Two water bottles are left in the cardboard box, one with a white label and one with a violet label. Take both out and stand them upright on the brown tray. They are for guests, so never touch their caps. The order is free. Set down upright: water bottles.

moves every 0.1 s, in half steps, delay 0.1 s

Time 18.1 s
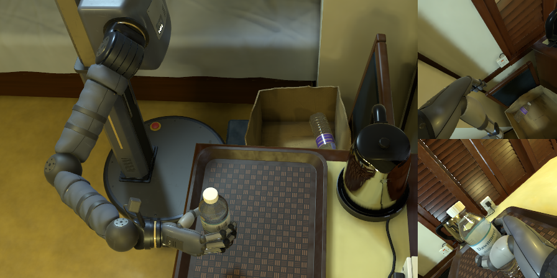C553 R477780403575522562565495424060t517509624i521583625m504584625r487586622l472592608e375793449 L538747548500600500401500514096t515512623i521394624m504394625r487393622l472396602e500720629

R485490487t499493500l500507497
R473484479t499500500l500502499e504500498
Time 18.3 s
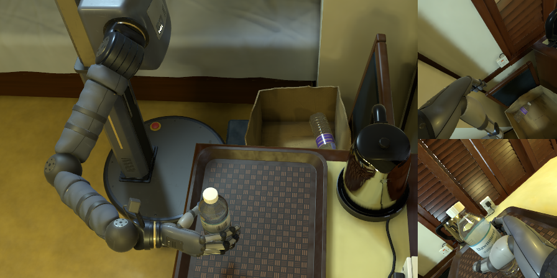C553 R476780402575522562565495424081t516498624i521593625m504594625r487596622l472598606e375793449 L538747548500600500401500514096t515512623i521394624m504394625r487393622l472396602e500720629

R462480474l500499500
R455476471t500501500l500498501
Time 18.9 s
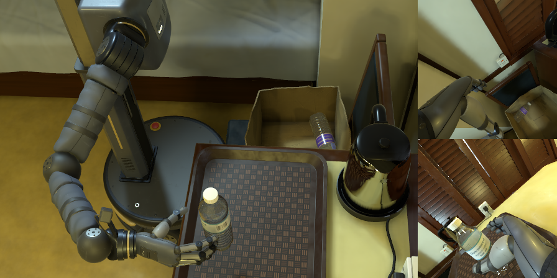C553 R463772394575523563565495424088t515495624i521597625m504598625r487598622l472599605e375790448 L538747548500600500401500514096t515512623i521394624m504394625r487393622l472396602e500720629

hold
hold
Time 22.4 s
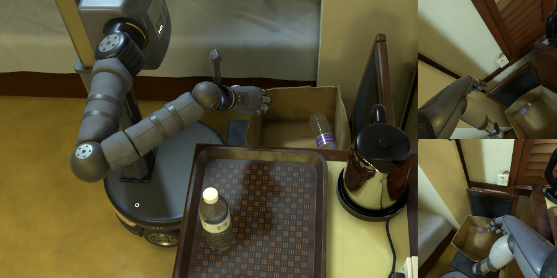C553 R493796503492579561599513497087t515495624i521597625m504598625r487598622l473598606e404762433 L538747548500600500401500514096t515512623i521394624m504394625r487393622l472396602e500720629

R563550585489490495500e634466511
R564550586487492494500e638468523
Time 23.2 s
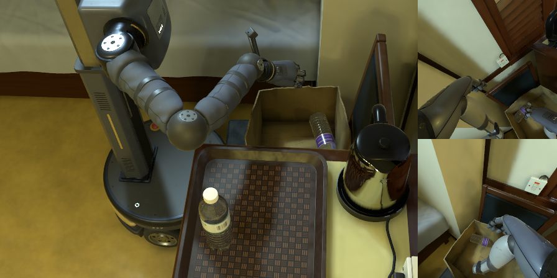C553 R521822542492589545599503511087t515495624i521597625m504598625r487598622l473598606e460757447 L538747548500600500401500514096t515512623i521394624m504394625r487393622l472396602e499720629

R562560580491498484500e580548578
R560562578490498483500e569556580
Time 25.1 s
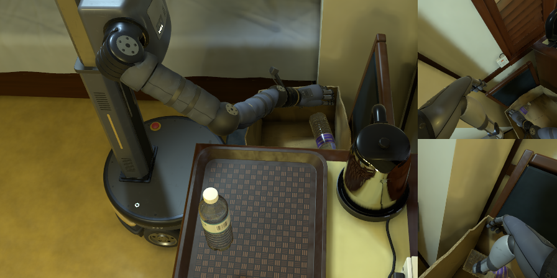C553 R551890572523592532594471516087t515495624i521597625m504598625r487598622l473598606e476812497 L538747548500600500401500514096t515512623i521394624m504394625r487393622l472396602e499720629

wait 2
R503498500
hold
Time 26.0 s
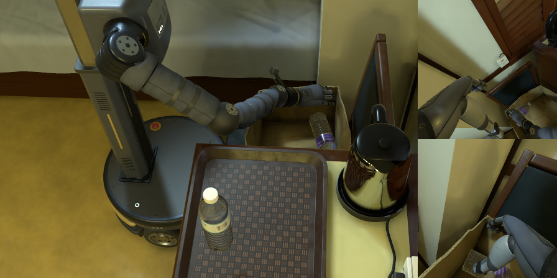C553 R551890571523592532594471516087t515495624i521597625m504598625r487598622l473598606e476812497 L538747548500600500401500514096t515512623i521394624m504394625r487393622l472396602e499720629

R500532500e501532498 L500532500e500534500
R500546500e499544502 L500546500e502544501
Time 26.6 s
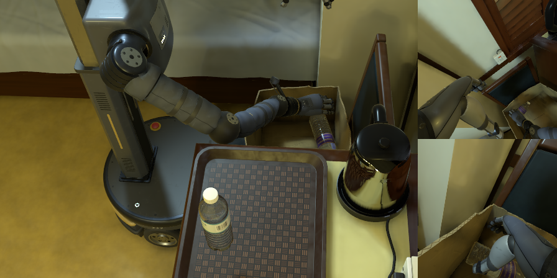C553 R552903571523592532594471516087t515495624i521597625m504598625r487598622l473598606e476823498 L538760548500600500401500514096t515512623i521394624m504394625r487393622l472396602e500731629

R500530500e505532493 L500528500e498536499
R501514498e505518493 L500514500e497522498
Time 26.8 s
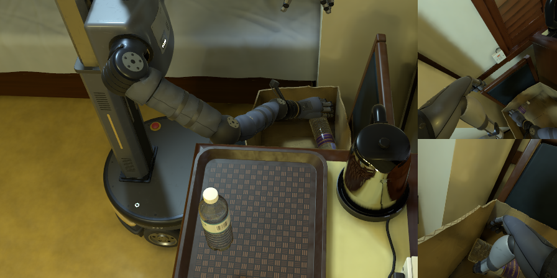C553 R551907571523592532594471516087t515495624i521597625m504598625r487598622l473598606e476827497 L538764548500600500401500514096t515512623i521394624m504394625r487393622l472396602e500736629

hold
hold
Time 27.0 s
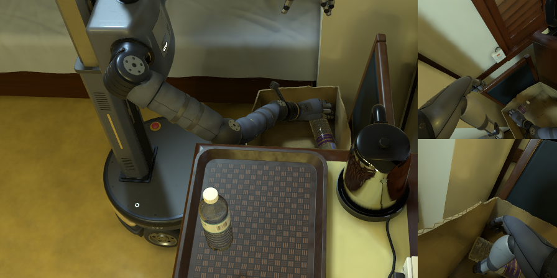C553 R551908571523592532594471516087t515495624i521597625m504598625r487598622l473598606e476830497 L538765548500600500401500514096t515512623i521394624m504394625r487393622l472396602e500738629

hold
hold
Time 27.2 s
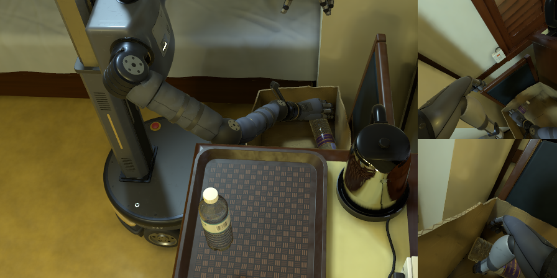C553 R552908571523592532594471516087t515495624i521597625m504598625r487598622l473598606e476830496 L538765548500600500401500514096t515512623i521394624m504394625r487393622l472396602e499738629

R504512488t500503500i500497500m500497500r500497500l500498501
R509524472498502499500t500507501i500496501m500498500
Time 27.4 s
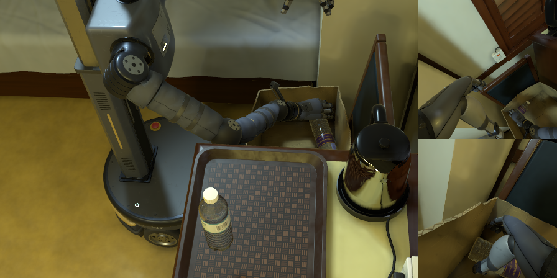C553 R552908571523592532594471516087t515495624i521597625m504598625r487598622l473598606e476830497 L538765548500600500401500514096t515512623i521394624m504394625r487393622l472396602e499738629

R515536457500504497500t500503500i500498500m500497500r500498500
R517546451500504497500t500508501i500496500m500498500
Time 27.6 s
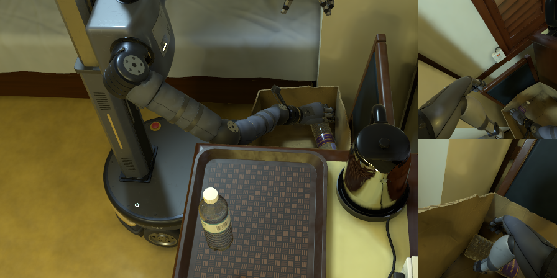C553 R553911567524592531594470515081t515500625i521594626m504596625r487596622l473596606e475831497 L538765548500600500401500514096t515512623i521394624m504394625r487393622l472396602e500738629

R515546454498504499500t500499500i500501500m500499500
R511540464
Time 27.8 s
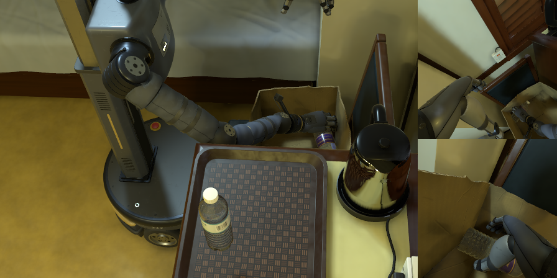C553 R555917562525592530594470514076t515502625i521592626m505594625r487596622l473596607e472835497 L538765548500600500401500514096t515512623i521394624m504394625r487393622l472396602e500738629

R509534470m499502500
R507528480m499503500
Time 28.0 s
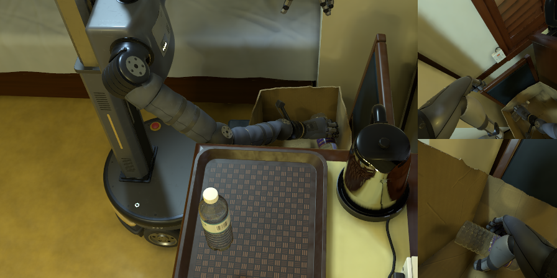C553 R556921558525592530594470514079t515500625i521595626m505593625r487596622l473596607e470838499 L538765548500600500401500514096t515512623i521394624m504394625r487393622l472396602e500738629

R504516491
Rm498502500
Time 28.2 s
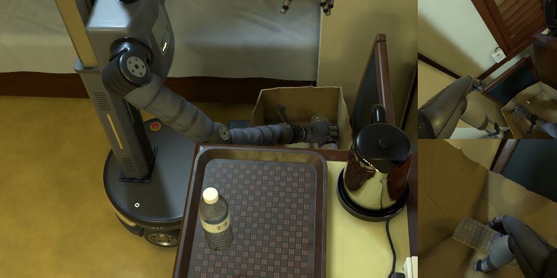C553 R556923556526592530594469514081t515500625i521595626m505595625r487595622l473596607e468840501 L538765548500600500401500514096t515512623i521394624m504394625r487393622l472396602e500738629

hold
Rl499500500
Rt500502500i500497500m499497500r500496500
Rt500510500i500489500m500488500r500488500
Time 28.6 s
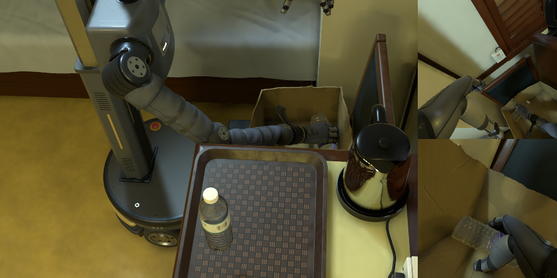C553 R556923556526592530594469514080t515499625i521595626m504594625r487595622l473596606e467841502 L538765548500600500401500514096t515512623i521394624m504394625r487393622l472396602e500738629

Rm500492500r500488500
R500502500500500500500t500509500i500504500m500502500r500488500
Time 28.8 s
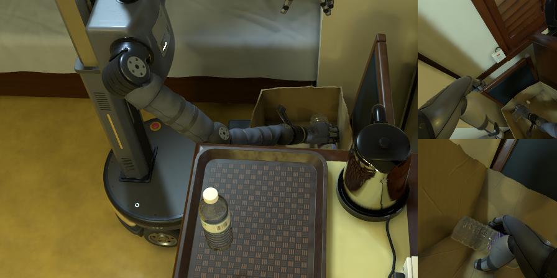C553 R557923556526592529594469514069t515505625i521590626m504588626r487588622l473595607e467841502 L538765548500600500401500514096t515512623i521394624m504394625r487393622l472396602e500738629

Rt500509500m500507500r500488500
Rt500509500r500501500
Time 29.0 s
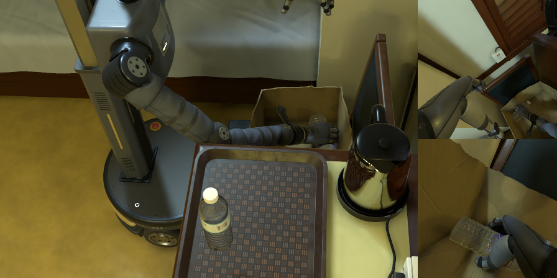C553 R557923556526592529594469514066t515510625i521592626m504590626r487583622l473594607e467841502 L538765548500600500401500514096t515512623i521394624m504394625r487393622l472396602e500738629

Rt500497500m500500499r500507500l500499500
Rt500511499i500493501m500495500
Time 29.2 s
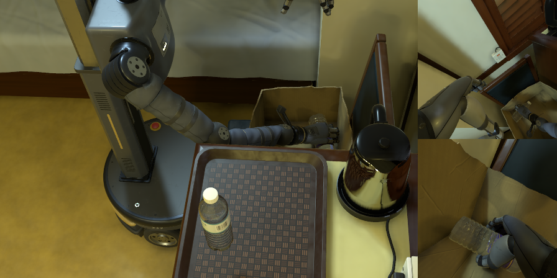C553 R557923556526592529594469514067t515512625i521596626m504592626r487582622l473594607e467841502 L538765548500600500401500514096t515512623i521394624m504394625r487393622l472396602e500738629

Rt501525495i500484501m500491499l500497501
Rt503537490i500479500m500489499r500497500l499497501
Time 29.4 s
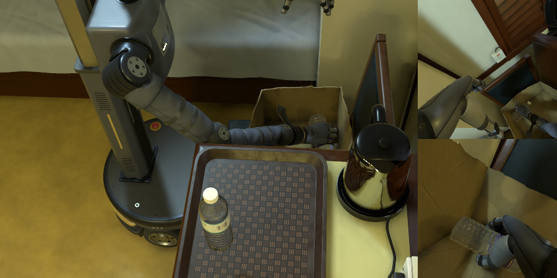C553 R557924556526592530594469514061t515514625i521592626m504589625r487588622l473591609e467841502 L538765548500600500401500514096t515512623i521394624m504394625r487393622l472396602e500738629

R502496501t502531491r500495500e508492496
R503484500t502534489i500479498m501487499l500498501
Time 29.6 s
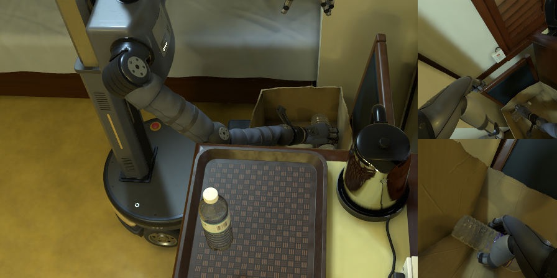C553 R557924556526592529594469514054t517519624i521589626m504587625r487586622l473590609e467841502 L538765548500600500401500514096t515512623i521394624m504394625r487393622l472396602e500738629

R503472500t501534489r500495499
R504462498l501501500
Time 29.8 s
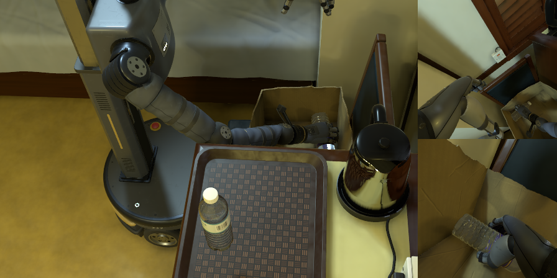C553 R557922556526592530594469514053t517519624i521588626m504586625r487585622l472588610e469840501 L538765548500600500401500514096t515512623i521394624m504394625r487393622l472396602e499738629

R503456495m500488498r500495499
R501470496t501535488
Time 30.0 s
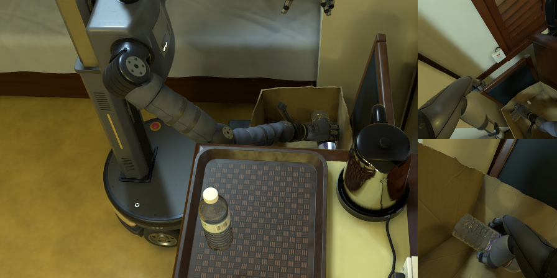C553 R557918556526592530594469513053t517518625i521587626m504585625r487584621l473588609e471837498 L538765548500600500401500514096t515512623i521394624m504394625r487393622l472396602e499738629

hold
hold
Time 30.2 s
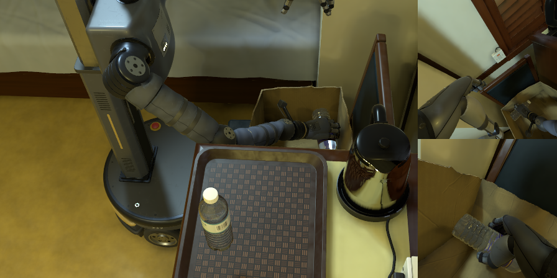C553 R557916555526592530594469513053t517518625i521587626m504585625r487584621l473588610e472834495 L538765548500600500401500514096t515512623i521394624m504394625r487393622l472396602e499738629

R500496500
hold
R500490500e503490500 L497494500e500492500
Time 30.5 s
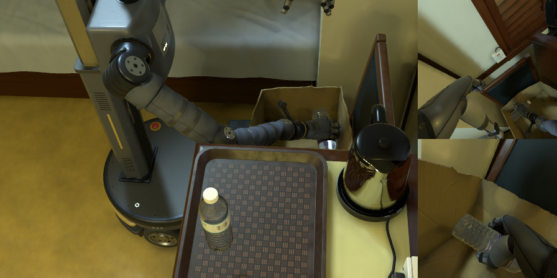C553 R557916555526592530594469513053t517518624i521587626m504585625r487584621l473588610e472834495 L538765548500600500401500514096t515512623i521394624m504394625r487393622l472396602e499738629

R500478500e503478500 L497482500e500482500
R500466500e501468498 L499470502e500470500
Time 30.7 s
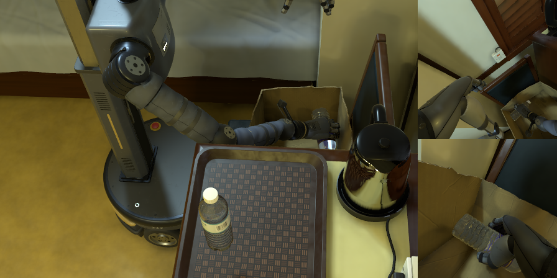C553 R557915555526592530594469514053t517518624i521587626m504585625r487584621l473588610e472834495 L538764548500600500401500514096t515512623i521394624m504394625r487393622l472396602e499738629

R498458499e502460497 L499460502e500462500
R498448499e505452493 L497450500e498456499
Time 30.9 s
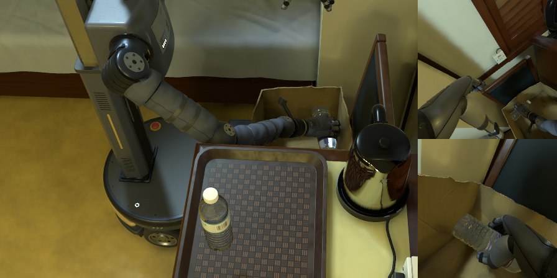C553 R557912555526592530594469514053t517518624i521587626m504585625r487584621l473588610e472830494 L538761548500600500401500514096t515512623i521394624m504394625r487393622l472396602e499734629

R500442500e505448489 L497446500e497454498
R500452500t500535488r501495500l499501500e503454495 L498456499e498458499
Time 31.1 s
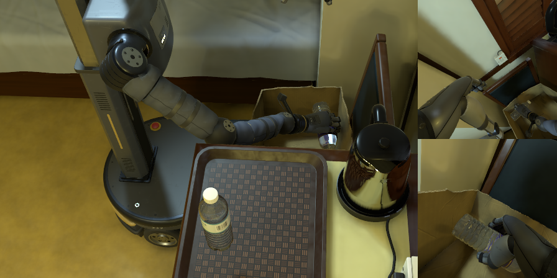C553 R557907555526592530594469513053t517518624i521587626m504585625r487584621l473588610e473825494 L538756548500600500401500514096t515512623i521394624m504394625r487393622l472396602e499730628

R498460499e500460500 L498462499e500462500
R498460499e500460500 L500462500e502462501
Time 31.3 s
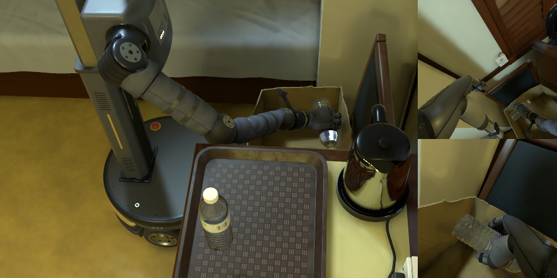C553 R557900555526592530594469513053t516518624i521587626m504585625r487584622l473588609e473820493 L538750548500600500401500514096t515512623i521394624m504394625r487393622l472396602e499725628

R500456500e501456498 L499458502e500460500
R500454500e501456498 L497458500e500460500
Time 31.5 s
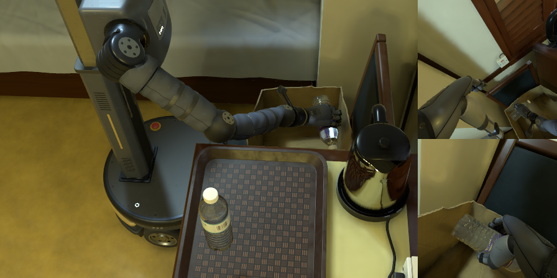C553 R557896555526592530594469514053t515518624i521587626m504585625r487584622l472589609e473816493 L538745548500600500401500514096t515512623i521394624m504394625r487393622l472396602e499720628

R499454502e501456498 L497458500e500458500
R497456500e501458498 L497458500e500458500
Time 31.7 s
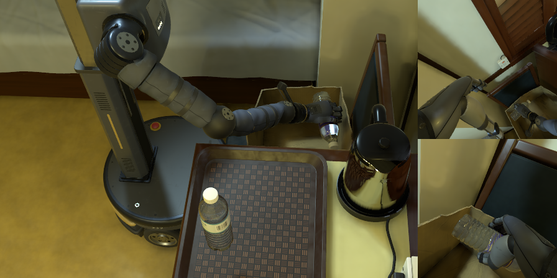C553 R558892555526592530594469514053t515518624i521587626m504585625r487584622l472589609e473811493 L538742548500600500401500514096t515512623i521394624m504394625r487393622l472396602e499716628

R498458499e500458500 L497460500e500460500
R500456500e501458498 L498458499e500460500
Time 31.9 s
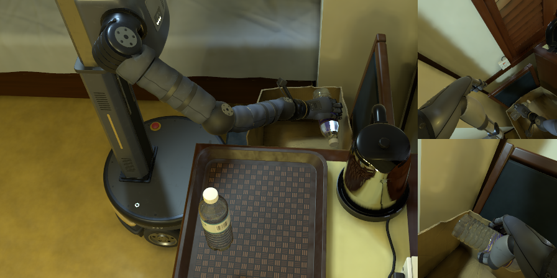C553 R557888555526592530594469514053t515518624i521587626m504585625r487584622l472589609e473806493 L538737548500600500401500514096t515512623i521394624m504394625r487393622l472396602e499711628

R500456500e501458498 L500458500e500460500
R500456500e501458498 L499458502e500460500
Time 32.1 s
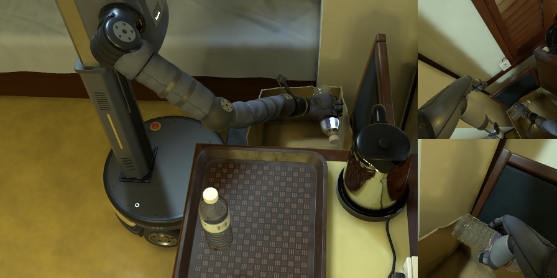C553 R557882555526592530594469513053t515518624i521587626m504585625r487584622l472589609e473802493 L538731548500600500401500514096t515512623i521394624m504394625r487393622l472396602e499707628

R498458499e500460500 L497462500e502460501
R498460499e499460502 L497464500e502460501
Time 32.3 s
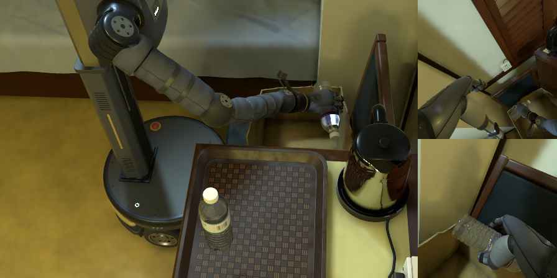C553 R558878555526592530594469513053t515518624i521587626m504585625r487584622l472589609e473797493 L538727548500600500401500514096t515512623i521394624m504394625r487393622l472396602e499702628

R497468500e497466508 L497470500e503464502
R500478500e496480509 L497480500e502478501
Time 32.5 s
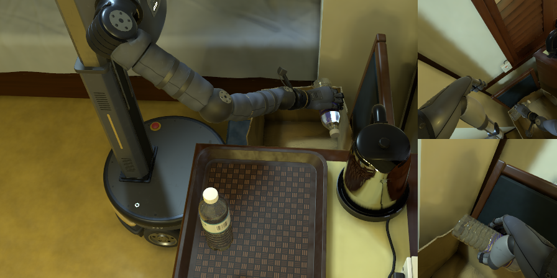C553 R557874555526592530594469514053t515518624i521587626m504585625r487584622l472589609e473793494 L538723548500600500401500514096t515512623i521394624m504394625r487393622l472396602e499698628

Re499492504 Le500490500
L500498500
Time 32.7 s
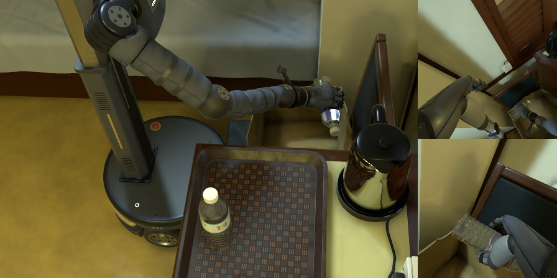C553 R557872555526592530594469513053t515518624i521587626m504585625r487584622l472589609e472791495 L538722548500600500401500514096t515512623i521394624m504394625r487393622l472396602e500695629

hold
hold
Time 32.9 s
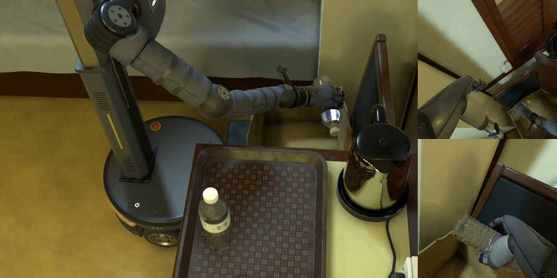C553 R557873555526592530594469514053t515518624i521587626m504585625r487584622l472589609e472791495 L538722548500600500401500514096t515512623i521394624m504394625r487393622l472396602e500695629

hold
R499474494
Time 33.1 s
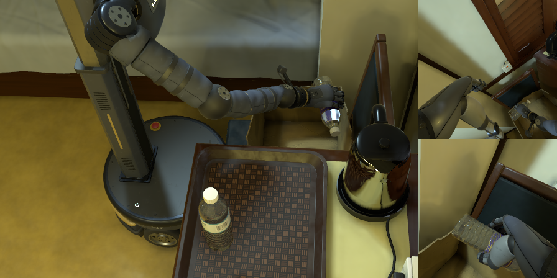C553 R557873555526592530594469514053t515518624i521587626m504585625r487584622l472589609e472791495 L538722548500600500401500514096t515512623i521394624m504394625r487393622l472396602e500695629

R499450487
R497430473497502498500
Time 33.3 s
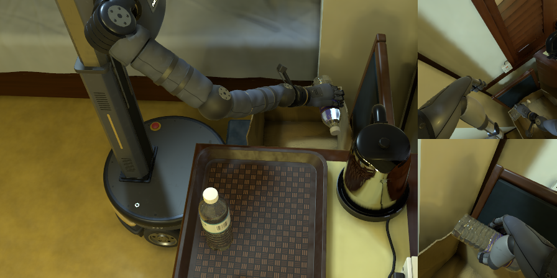C553 R558869555526592530594469513053t515518624i521587626m504585625r487584622l472589609e473789493 L538722548500600500401500514096t515512623i521394624m504394625r487393622l472396602e500695629

R487422462495502494500
R481418447491504489500e496448422
